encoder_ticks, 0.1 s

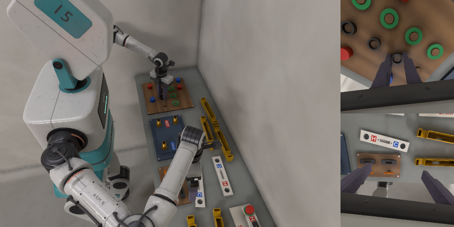R joints 91 51 -87 111 -88 93 -119, 426 -217 167, 0 0 -100, 0 -100 0, 128. L joints 62 79 -83 109 -102 72 -100, 372 414 15, 0 1 -100, 75 -66 0, 27. Torso joints 388. Base. Camera 325 -643 991, 6 68 -73, 99 -10 -2
3081,2625,1062,3313,1046,3111,690,128,2754,2951,1103,3286,887,2873,905,27,388,0,0,2048

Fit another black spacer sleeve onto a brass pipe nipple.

3081,2625,1062,3313,1046,3111,690,128,2757,2954,1106,3289,890,2878,905,0,388,0,0,2048
